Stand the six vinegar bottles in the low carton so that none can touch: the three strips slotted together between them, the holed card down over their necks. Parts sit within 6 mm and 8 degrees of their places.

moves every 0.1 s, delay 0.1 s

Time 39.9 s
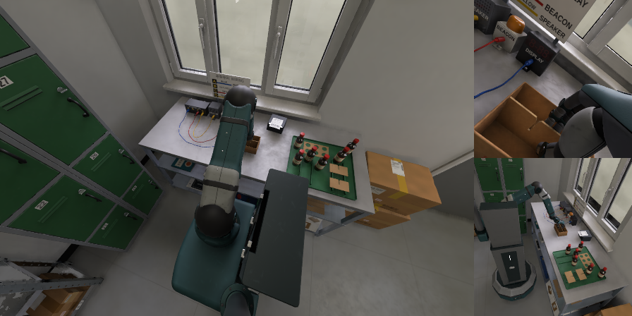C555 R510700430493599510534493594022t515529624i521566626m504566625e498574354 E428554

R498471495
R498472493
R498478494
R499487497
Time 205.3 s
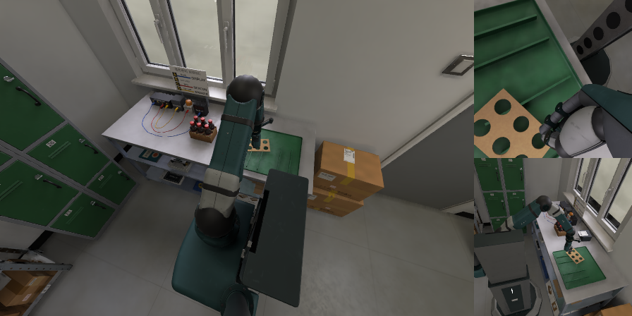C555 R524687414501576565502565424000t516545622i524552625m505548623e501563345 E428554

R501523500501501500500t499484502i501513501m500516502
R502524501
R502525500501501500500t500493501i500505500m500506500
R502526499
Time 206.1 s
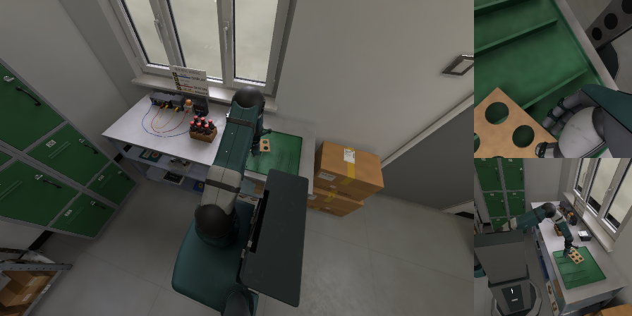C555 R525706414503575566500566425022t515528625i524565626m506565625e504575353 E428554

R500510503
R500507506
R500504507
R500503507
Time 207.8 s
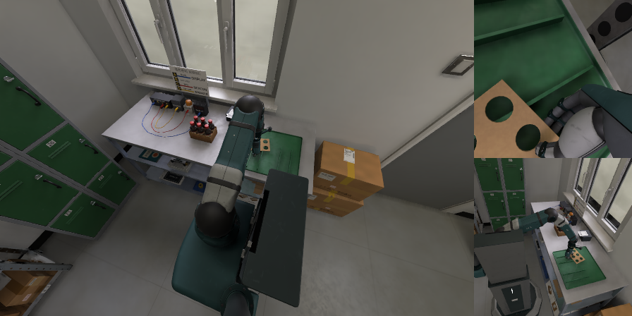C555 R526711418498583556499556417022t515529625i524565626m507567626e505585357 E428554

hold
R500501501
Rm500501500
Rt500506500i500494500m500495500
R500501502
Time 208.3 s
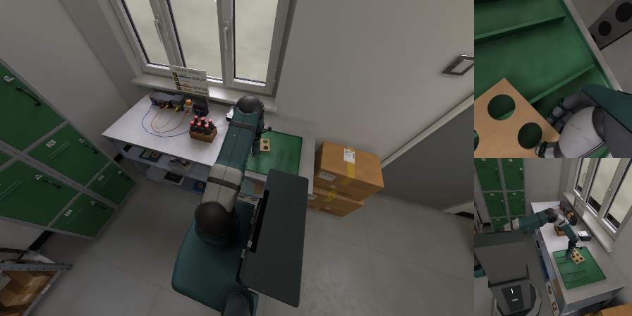C555 R526711419498583555499555417022t515529625i524564626m507566626e505585357 E428554

R500500503t500506500i500493500m500494500
R500499502t500501499i500498499m500494499
Rm500494499
Rt501504499i499497499m500499499
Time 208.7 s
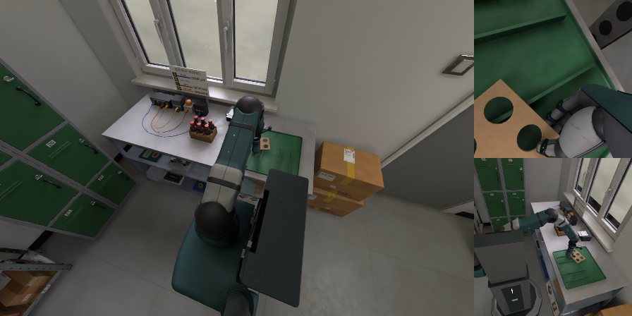C555 R526711420498583556499556417013t514532625i524560626m507559626e505586357 E428554

Rt502513497i499493499m499498499
Rt502521494i498489497m499494497
R500499500t503524491i498487495m499490495
R499495501502500499500
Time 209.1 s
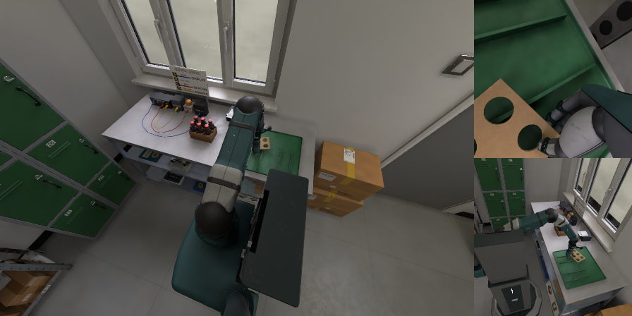C555 R526710420498583556500556417008t514535624i524558626m506558625e505586357 E428554

R499491502504500499500i498489496
R499488503505499498500
R499486504505499498500t504515494m499490495
R500485504505500498500
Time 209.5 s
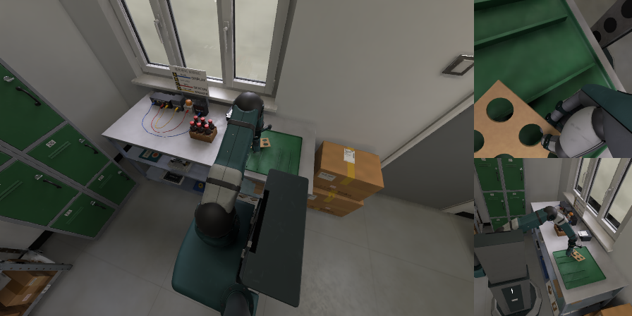C555 R525706421500579562501562421000t514542622i524554624m506556624e504581356 E428554

R500484504506500498500
R500482503507500498500
R499479502508500497500
R499475500510501497500
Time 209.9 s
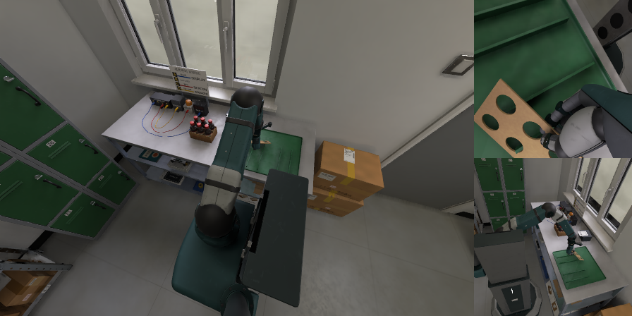C555 R525698423502572569503569427000t515541622i524553624m505554623e503575353 E428554

R499471498511502497500
R495466495514502496500t501514494i498493497
R489462493516502496500
R482459491518502497500
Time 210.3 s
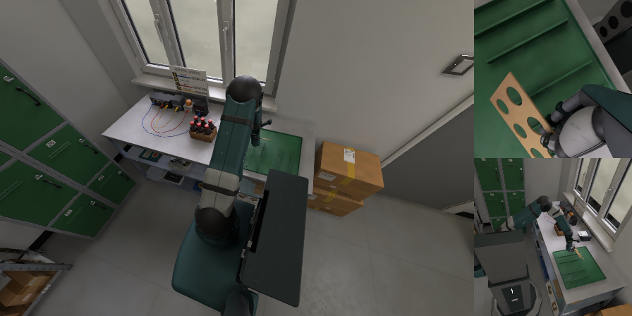C555 R523683421508555583506583444000t515542622i523552624m505553623e499560343 E428554

R477461490519501497500
R479470492516501498500
R484480495511500499500
R492490498506500500500
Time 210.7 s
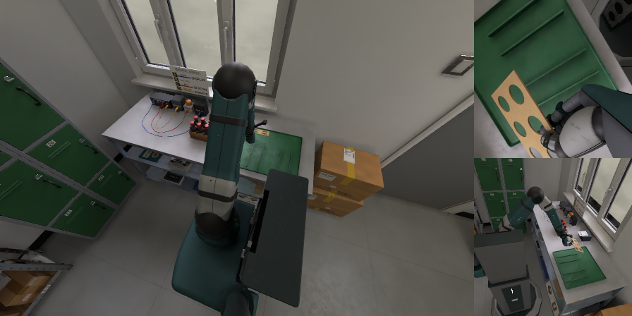C555 R516669419510536593507593463000t515542622i523552624m505553623e494551335 E428554

R497497500
Rt500513495
R499500500
hold
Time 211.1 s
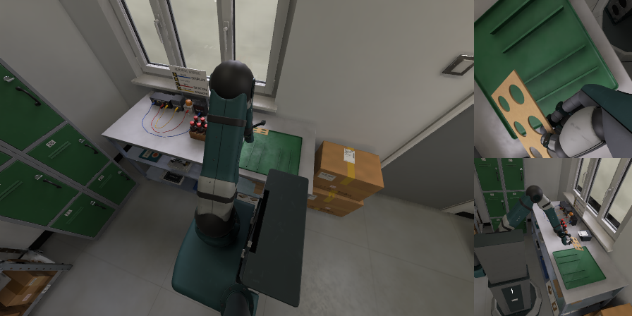C555 R515668418510533594507594466000t515542622i523552624m505554623e493549333 E428554

B505500500
B513500500
B524500500
B533500501
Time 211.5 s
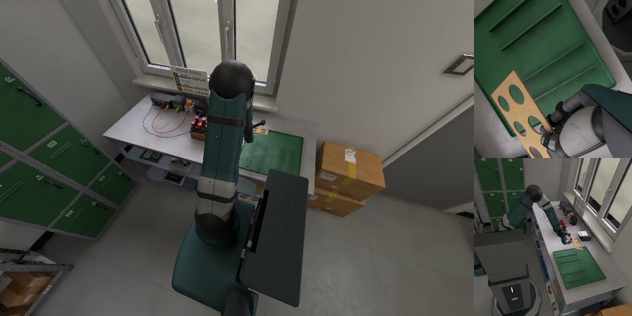C555 R514668418510533594507594466000t515542622i523552624m505554623e493549333 E428554

B542500501
B549500501
Rt499514495 B556500500
B562500500
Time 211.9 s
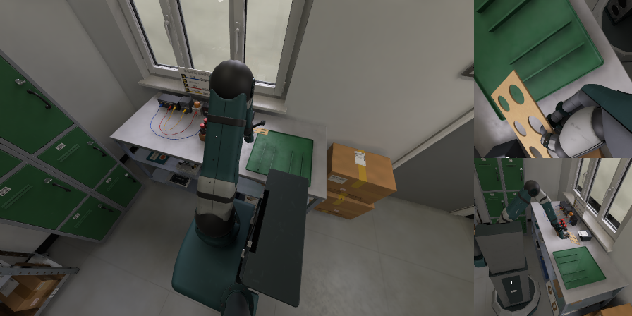C555 R514668418510533594507594466000t515542622i523552624m505554623e495549332 E428554

B566500500
B569500501
B570500501
B570500501
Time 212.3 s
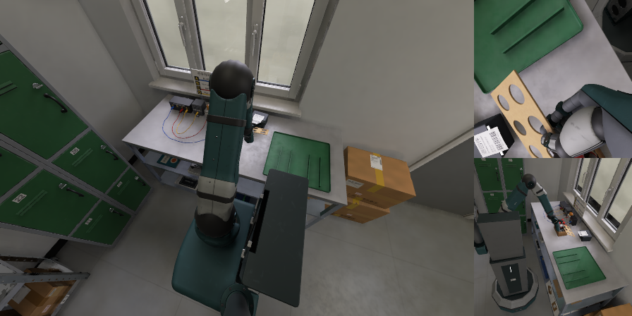C555 R514668418510533594507594466000t514542623i523552624m505554623e496549332 E428554

B569500500
B566500500
B562500500
B557500500
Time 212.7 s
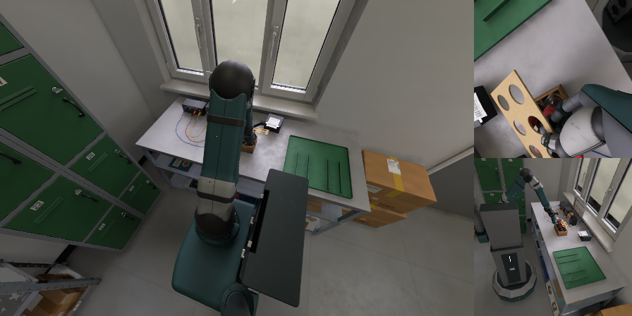C555 R515668418510533594508594466000t514542623i523552624m505554623e496549332 E428554

B550500500
B542500501
B533500501
Rt498514494 B524500500
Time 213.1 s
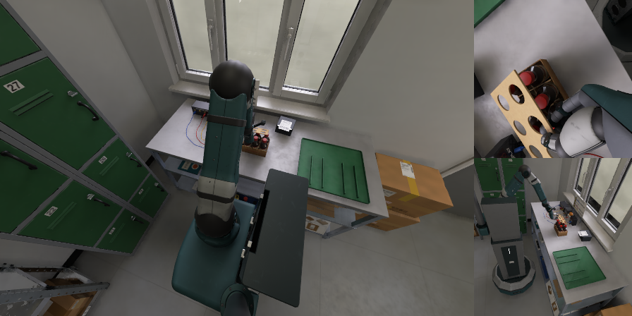C555 R515668418510533594508594466000t514542623i523552624m505554623e495549332 E428554

B514500500
hold
hold
R505503497505500499500 B500500500
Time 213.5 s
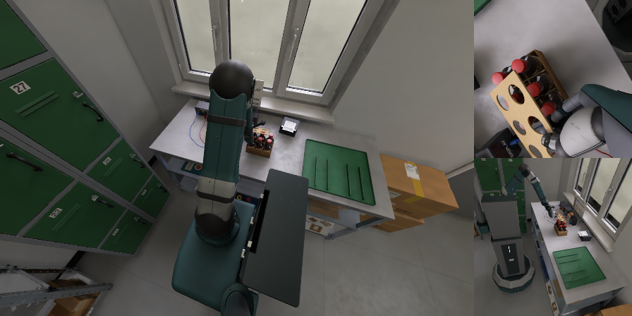C555 R515668418510533594508594466000t514542623i523552624m505554623e493549333 E428554

R508507494511501496500
R513512490518501494500
R518516486523502492500
R519518486524502490500
